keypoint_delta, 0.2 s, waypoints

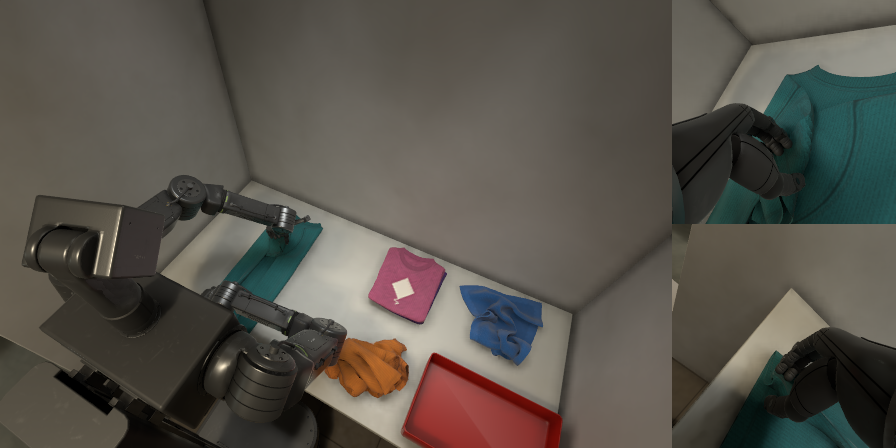R -398 1045 487, -4 100 2, -87 -4 49, 26, tips 12 20 105, 17 59 106, 3 59 105, -10 59 103, -23 61 92. L -198 1035 761, 7 99 -11, 54 -13 -83, 30, tips 12 -18 105, 18 -61 105, 4 -61 105, -11 -61 102, -23 -63 92. Base. Camera 1069, -1 78 62, 100 1 0

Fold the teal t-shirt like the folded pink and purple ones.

R520499491511499493503502498t500498500i500501500m500501500r500502500l500501500 L527500482495500498497499509t500502500i500498500m500498500r500498500l500498500 B500500500
